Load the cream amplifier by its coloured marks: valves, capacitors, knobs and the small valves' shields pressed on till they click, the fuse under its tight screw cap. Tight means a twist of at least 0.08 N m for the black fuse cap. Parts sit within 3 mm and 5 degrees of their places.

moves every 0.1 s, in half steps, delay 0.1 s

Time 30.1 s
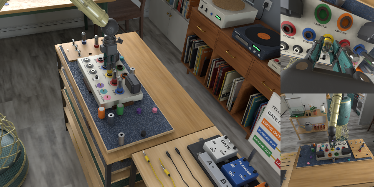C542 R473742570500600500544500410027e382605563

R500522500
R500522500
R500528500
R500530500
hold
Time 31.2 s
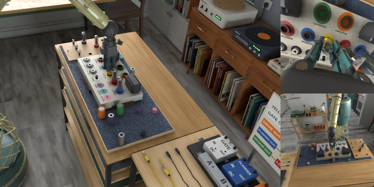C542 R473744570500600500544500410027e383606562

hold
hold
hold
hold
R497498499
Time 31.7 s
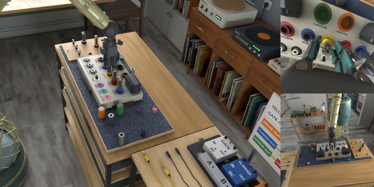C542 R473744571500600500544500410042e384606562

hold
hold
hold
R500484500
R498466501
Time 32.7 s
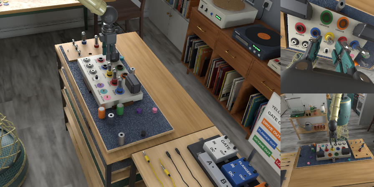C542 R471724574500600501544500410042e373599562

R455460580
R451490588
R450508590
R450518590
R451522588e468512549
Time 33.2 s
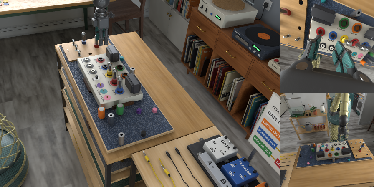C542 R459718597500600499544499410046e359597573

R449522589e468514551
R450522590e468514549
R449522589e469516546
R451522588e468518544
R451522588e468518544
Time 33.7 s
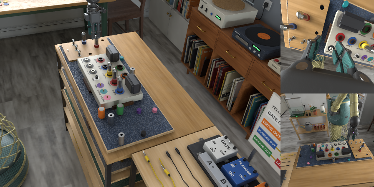C542 R445725621500600499544499410046e350601587

R449522589503500501500e470520544
R450522590e482514529
R451524588e496510514
R453526585e508508506
R453528585e515510506
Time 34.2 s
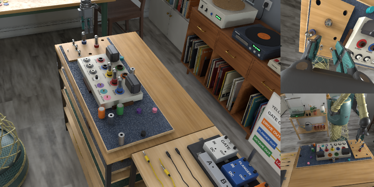C542 R431731646500600499544500410046e344606597

R459530573e518512509
R468534557e510518518
R483532531e506516517
R493524511e507510508
R498512501
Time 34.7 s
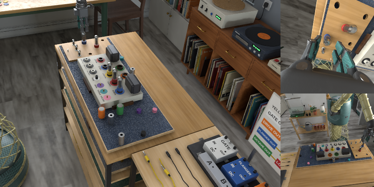C542 R423740661500600499544499410046e346610602

hold
hold
hold
R502510499
R501524497
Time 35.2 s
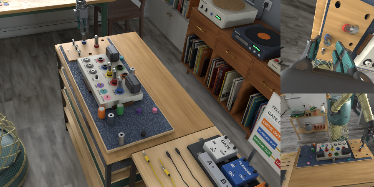C542 R423741661500600500544500410046e347610602

R502540499
R500550500
R500544500
R499530498
R499514498
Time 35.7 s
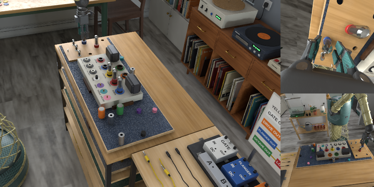C542 R423752661500600500544500410046e351615605

hold
hold
R500500500500500500468
hold
hold
hold
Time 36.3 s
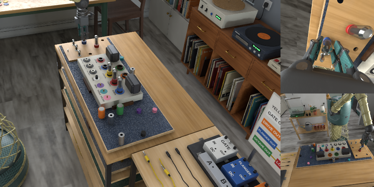C542 R423753661500600500544500410027e352616605

hold
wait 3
R498484501
R501468496
R516462472
R532464443
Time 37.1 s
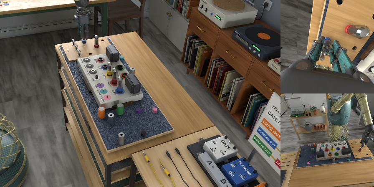C542 R423750660500600500544500410027e351614604

R544468424
R549470412
R552472409
R552476409e524478452
R553478406
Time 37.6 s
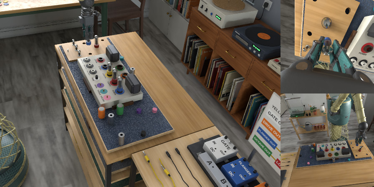C542 R435741640499600501544501410027e358606590

R551478407
R551478407
R553478406
R553480406
R554482408
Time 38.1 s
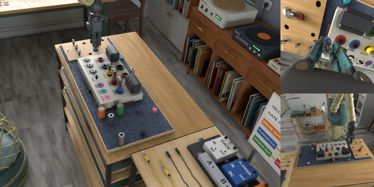C542 R450735614499600501544501410027e366601574

R553484406
R551490411
R539502432
R525512456
R512520479
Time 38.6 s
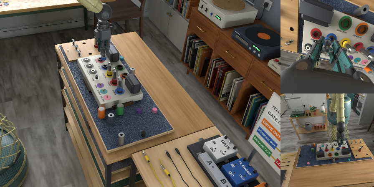C542 R463733590499600501544501410027e375599559

R501522496
R496514501499500498500
hold
hold
hold
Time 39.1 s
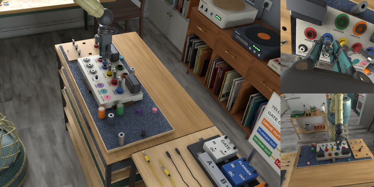C542 R465737587500600500544500410027e378601559

hold
hold
R501498502
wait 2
R498500501
hold
R498502501
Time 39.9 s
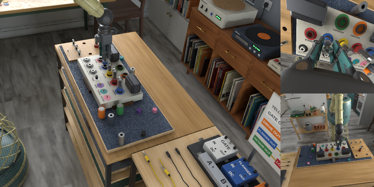C542 R465737587500600500544500410026e378601559

R500506500
R500510500
R500514500
R498516501
R498520501
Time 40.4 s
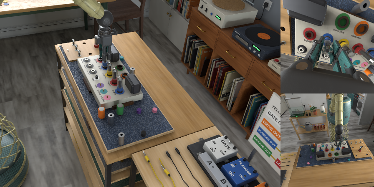C542 R465739587500600500544500410026e379602559

R498526501
R501532502
R501534502
hold
hold
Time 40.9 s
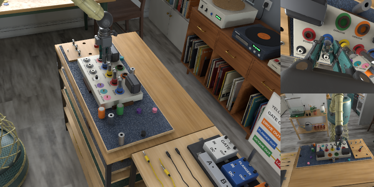C542 R465741587500600500544500410027e380603560

R498516501
R498504501501500502515e496500506
R498502501e498500507
Re501500502
hold
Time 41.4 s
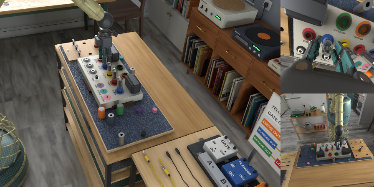C542 R465742587500600500544500410042e380603561

hold
hold
hold
R500482500
R500462500
R498434501
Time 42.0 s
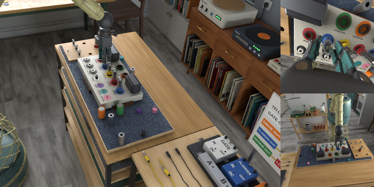C542 R465740587500600500544500410042e379602560

R497414505500500500504
R492414520
R485434539
R480470566
R475504589
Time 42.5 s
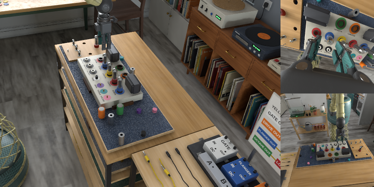C542 R464720591500600501544501410046e369595559

R470522599
R468526599
R468526599
R468528599
R470528599
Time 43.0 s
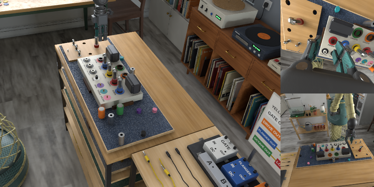C542 R456725617500600500544500410046e365600575

R470528599
R468526599
R468530595
R474536580
R480540561e494534546
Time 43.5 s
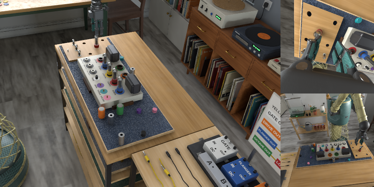C542 R447733645500600500544500410046e362609591

R490536533e497524530
R497526511e506512511
R499514498e507504502
Re502500499
hold
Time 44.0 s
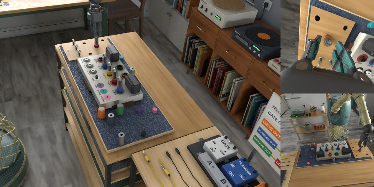C542 R444741653500600500544500410046e362615599

hold
hold
hold
R501498497
hold
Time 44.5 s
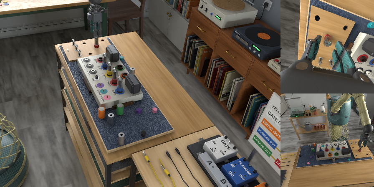C542 R444741653500600500544500410046e362615598

hold
hold
R500510500
R500524500
R500542500
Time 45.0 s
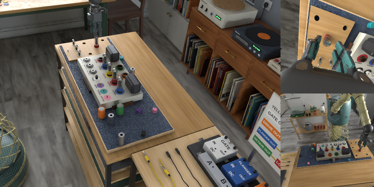C542 R445742653500600500544500410046e362615598

R500552500
R500544500
R500528500
R497514499
hold
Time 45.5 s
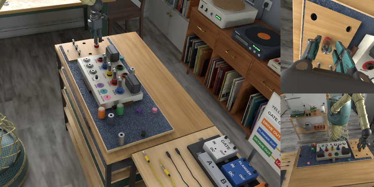C542 R445753653500600500544500410046e366620601

hold
R498498501500500500468
hold
hold
R500500500
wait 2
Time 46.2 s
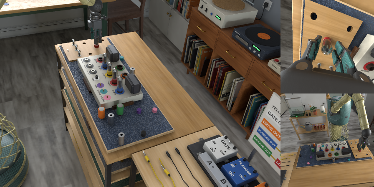C542 R445753653500600500544500410038e366620601

hold
hold
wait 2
R500486500
R501472497
R505460477
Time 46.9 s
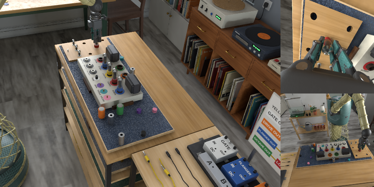C542 R445752653500600500544500410027e366620601

R510458454
R515458432
R520460415
R523462410
R520466409
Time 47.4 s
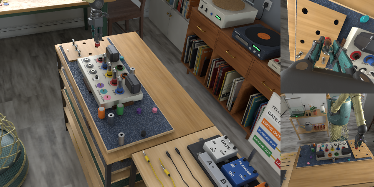C542 R448741639500600501544501410027e366610590

R522468408
R522470408
R522474408
R520482415
R515500438
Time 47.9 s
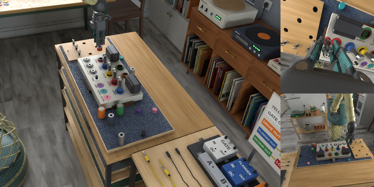C542 R455733613500600501544501410027e368601573

R509514465
R504522486
R499522496
R498512501
hold
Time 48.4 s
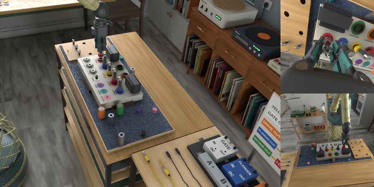C542 R457737604499600500544500410027e372601569

hold
hold
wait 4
R498504501
R498510501
R500514500
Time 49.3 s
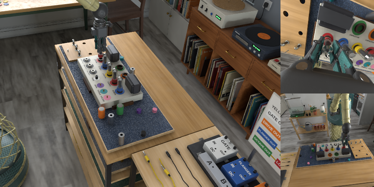C542 R457738604500600500544500410027e372601569

R500514500
R498516501e503508514
R499522503e505510515
R499530503e511512509
R499534503500500500500e515514506
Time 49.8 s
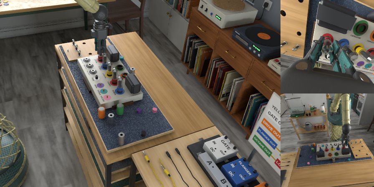C542 R457740604500600500544500410027e373603571

R500530500
hold
hold
R501516502
R499504503499500503515
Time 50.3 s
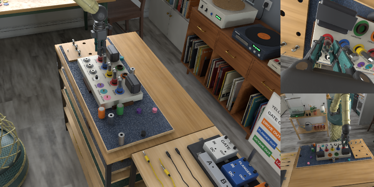C542 R457741604501600500544500410027e373603571

R499502503
hold
hold
R499496498
hold
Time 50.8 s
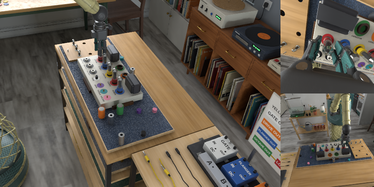C542 R457741604500600500544500410042e373603572

hold
hold
R498484501
R498464501
R494432502
R487412506500500500494
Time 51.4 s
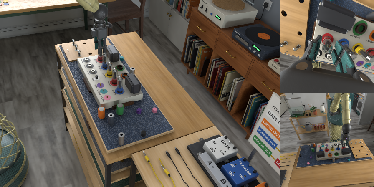C542 R457738604500600500544500410042e371602570

R470416516
R451440529
R433484539
R422526545
R422554545
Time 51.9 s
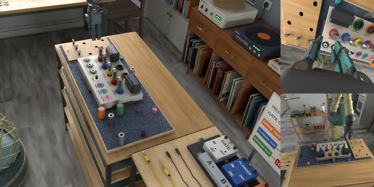C542 R446721610500600500544500410036e356594569

R426566544
R429574541
R434576537
R449574530e499522540
R463568521e508524535
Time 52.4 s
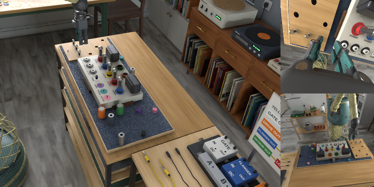C542 R426739621500600499544499410036e350597581

R479552511e515520520
R493532504e516512509
R500514500e511506503
Re504502499
R500500500
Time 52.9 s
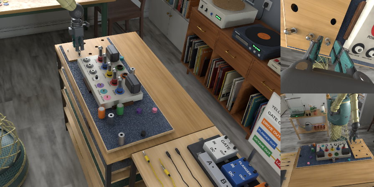C542 R421751624500600499544500410036e353601587

hold
hold
R499508498
R501518497
R501534497
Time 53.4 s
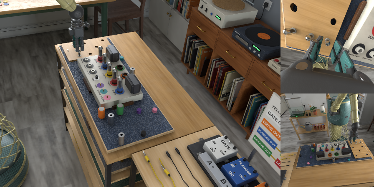C542 R421753624500600500544500410036e353602586

R500544500
R500538500
R498524501
R498510501
hold
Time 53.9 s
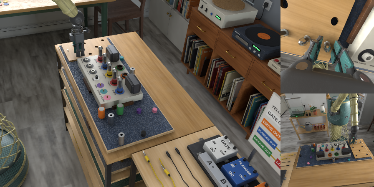C542 R421762624500600500544500410036e359606589

hold
R500500500500500500471
hold
hold
hold
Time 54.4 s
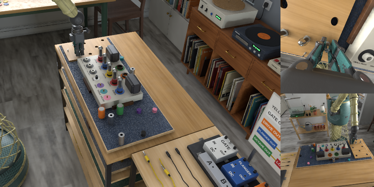C542 R421762624500600500544500410017e359607590

hold
hold
R498484501
R501464496
R510444480
R520434460
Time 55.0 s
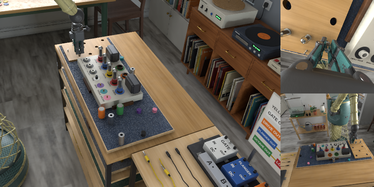C542 R422756623500600500544500410016e357605588

R535440435
R544452418
R551466411e520478445
R552476409e523484448
R551480407e527488447
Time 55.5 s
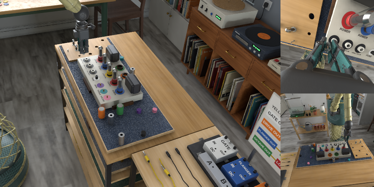C542 R433743603500600500544501410016e358596572

R552484404
R553488406
R551494411
R537506433
R523520456
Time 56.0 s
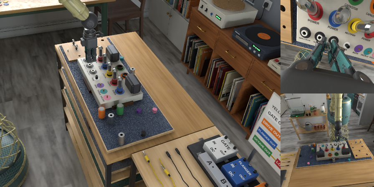C542 R447740578499600501544501410016e367594556

R512526479
R503524497
R498512501
R498502501
hold
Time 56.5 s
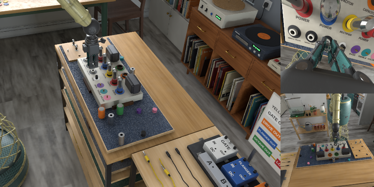C542 R449745574500600500544500410016e373596554

hold
hold
hold
hold
R498506501
R501512502
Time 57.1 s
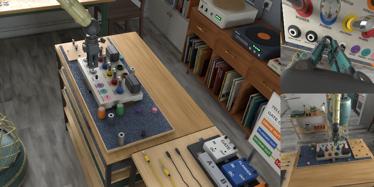C542 R449745574500600500544500410016e373596554

R501514502
R500514500
R500518500
R501524502
R501526502
